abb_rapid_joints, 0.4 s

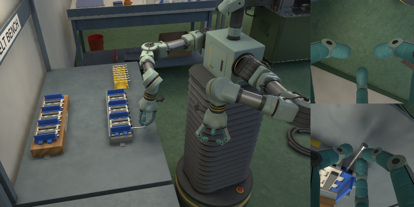R joints 88 -1 -92 78 -135 106 146, 534 82 72, 18 -3 -98, 17 99 0, 14, tips 0 -25 147, 7 4 147, -11 5 148. L joints 123 79 -108 119 -121 124 -129, 360 419 192, 0 0 -100, -58 -81 -1, 36, tips 0 26 132, 23 -13 132, -22 -13 132. Torso joints 365. Base. Camera 847 1095 942, -28 -77 -58, -94 35 -1
T_ROB_R: MoveAbsJ [88.4,-0.8,-92.0,78.1,-135.1,105.6,145.9], vmax, fine, tool0;
T_ROB_R: g_MoveTo 13.7;
T_ROB_R: Set_thumb [0.0,-24.5,146.5];
T_ROB_R: Set_index [7.1,4.0,146.8];
T_ROB_R: Set_middle [-10.9,4.6,147.7];
T_ROB_L: MoveAbsJ [123.4,78.8,-107.8,119.1,-121.2,124.3,-128.8], vmax, fine, tool0;
T_ROB_L: g_MoveTo 35.9;
T_ROB_L: Set_thumb [0.0,25.9,132.2];
T_ROB_L: Set_index [22.5,-13.0,132.2];
T_ROB_L: Set_middle [-22.3,-13.2,132.4];
Set_torso [365.2];
Set_base [0.0,0.0,0.0];

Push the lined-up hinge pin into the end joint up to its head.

T_ROB_R: MoveAbsJ [87.6,-0.5,-97.1,93.1,-146.2,106.7,161.3], vmax, fine, tool0;
T_ROB_R: g_MoveTo 11.3;
T_ROB_R: Set_thumb [0.0,-24.2,146.7];
T_ROB_R: Set_index [7.4,3.9,146.2];
T_ROB_R: Set_middle [-6.9,3.8,146.8];
T_ROB_L: MoveAbsJ [123.3,78.7,-107.8,118.9,-121.2,124.2,-128.8], vmax, fine, tool0;
T_ROB_L: g_MoveTo 35.8;
T_ROB_L: Set_thumb [0.0,26.6,132.2];
T_ROB_L: Set_index [22.8,-13.1,132.3];
T_ROB_L: Set_middle [-21.9,-13.5,132.6];
Set_base [0.0,-0.1,0.0];
